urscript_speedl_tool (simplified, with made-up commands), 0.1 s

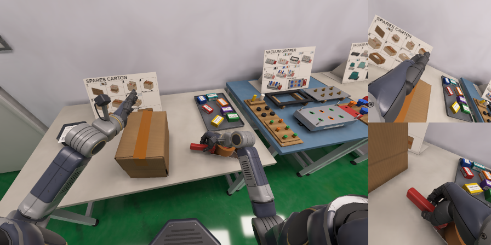R 105 595 376, -35 93 -10, -27 0 96, 16, tips 18 31 125, 21 64 126, 4 59 123, -12 55 119, -27 59 109. L -142 343 397, 78 38 49, 54 -1 -84, 28, tips 55 -104 74, 27 -143 97, 4 -150 106, -18 -144 97, -40 -123 85. Base. Head -3 47. Camera 1409, 0 73 68, 100 0 0

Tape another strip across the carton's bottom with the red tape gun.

right: speedl(in_tool([-0.077, 0.001, 0.031, 0.04, -0.21, 0.05]), a=5)
right: rq_move(252)
right: set_thumb([0.000, 0.000, 0.000])
right: set_index([0.000, 0.000, 0.000])
right: set_middle([0.000, 0.000, 0.000])
right: set_ring([0.000, 0.000, 0.000])
right: set_little([0.000, 0.000, 0.000])
left: speedl(in_tool([-0.003, -0.004, -0.004, -0.13, 0.60, -0.32]), a=5)
left: rq_move(180)
left: set_thumb([0.000, 0.000, 0.000])
left: set_index([0.000, 0.000, 0.000])
left: set_middle([0.000, 0.000, 0.000])
left: set_ring([0.000, 0.000, 0.000])
left: set_little([0.000, 0.000, 0.000])
set_base([0.000, 0.000, 0.00])
set_head([0.00, 0.00])
